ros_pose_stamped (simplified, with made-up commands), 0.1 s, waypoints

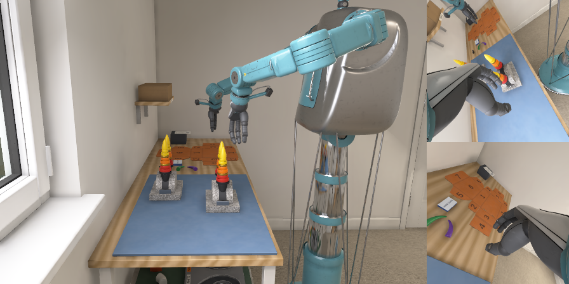R 471 -429 241, 0 0 -100, -10 -99 0, 40, tips 15 19 125, 24 74 126, 6 74 126. L 390 153 313, -8 26 -96, -29 92 27, 49, tips 16 -15 124, 24 -79 125, 6 -79 125. Base. Camera 514 1286 573, -3 -97 -23, -100 2 1
right_pose: {position: {x: 0.4711, y: -0.4289, z: 0.2415}, orientation: {x: -0.999, y: 0.051, z: 0.000, w: 0.000}}
right_gripper: {position: 0.0401}
right_thumb: {thumb_x: 0.0152, thumb_y: 0.0192, thumb_z: 0.1248}
right_index: {index_x: 0.0235, index_y: 0.0743, index_z: 0.1257}
right_middle: {middle_x: 0.0062, middle_y: 0.0743, middle_z: 0.1259}
left_pose: {position: {x: 0.3898, y: 0.1528, z: 0.3134}, orientation: {x: 0.150, y: -0.979, z: -0.136, w: 0.021}}
left_gripper: {position: 0.0494}
left_thumb: {thumb_x: 0.0155, thumb_y: -0.0145, thumb_z: 0.1241}
left_index: {index_x: 0.0243, index_y: -0.0791, index_z: 0.1254}
left_middle: {middle_x: 0.0059, middle_y: -0.0788, middle_z: 0.1250}
base: {forward: 0.0000, left: 0.0000, turn_left: 0.000}

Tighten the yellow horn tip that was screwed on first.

finished: true
